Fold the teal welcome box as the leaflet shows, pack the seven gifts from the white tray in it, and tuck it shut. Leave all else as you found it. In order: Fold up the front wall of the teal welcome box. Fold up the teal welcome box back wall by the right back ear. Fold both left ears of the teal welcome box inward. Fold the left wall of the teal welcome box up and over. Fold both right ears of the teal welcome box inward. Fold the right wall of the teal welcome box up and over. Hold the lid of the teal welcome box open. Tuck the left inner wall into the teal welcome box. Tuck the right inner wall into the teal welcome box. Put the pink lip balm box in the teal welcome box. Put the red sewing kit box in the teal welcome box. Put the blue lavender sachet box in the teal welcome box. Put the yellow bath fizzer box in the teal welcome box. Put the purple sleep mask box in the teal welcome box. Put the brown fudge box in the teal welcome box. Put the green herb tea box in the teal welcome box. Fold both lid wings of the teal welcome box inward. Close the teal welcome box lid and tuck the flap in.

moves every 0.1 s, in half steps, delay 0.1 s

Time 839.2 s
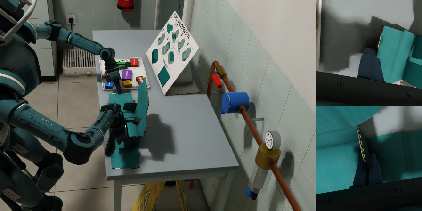C537 R490790562538591517516512402002e451722482 L477787644536581453509447416000e388729693

R494528499493498505500 L508476485508500501500
R494528499487498504500 L512450476514500502500
R494530501485498504500 L516438464516500499500
R494528499487498504500 L519444458519498495500
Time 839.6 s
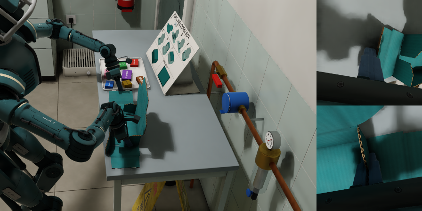C537 R490790562539592511516505401002e452722484 L478780641536584460510454412000e390727693

R494528499491498505500 L519452454520496489500
L518460450520494487500
L516466446519492483500
L519472444519492481500
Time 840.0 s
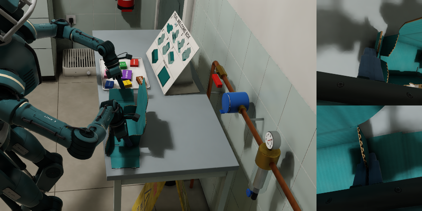C537 R490790562540592507515500401002e453722487 L481770631544586474510467406000e397725691

L519478444521494479500
L518484448522494477514
L517492458520494473500
L516498472520494473528
